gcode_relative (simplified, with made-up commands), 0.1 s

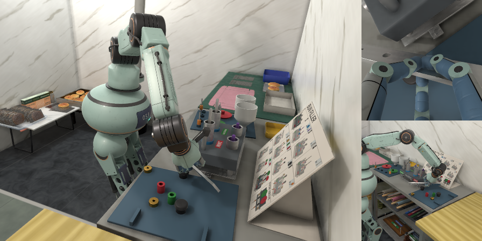R 433 -318 74, 10 64 -76, 45 -72 -54, 3, tips 0 -6 145, 6 3 146, -13 8 146. Base. Camera 604 -993 543, -29 87 -41, 94 34 5

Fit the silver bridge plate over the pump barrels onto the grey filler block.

G91 G1 X-1.6 Y-0.8 Z12.8 A0.6 B-1.0 C-0.9 S5.4
